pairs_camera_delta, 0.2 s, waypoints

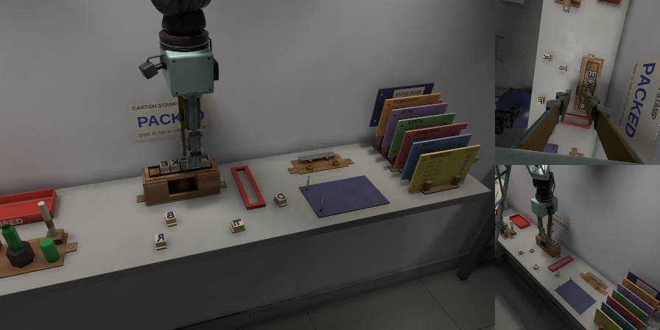R -126 -30 798, -4 81 59, -33 -56 76, 37. Camera 578, 2 -81 -58

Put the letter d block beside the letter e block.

position x=+62 y=+4 z=-3 rotation rx=-0.6 ry=-1.5 rz=-2.2
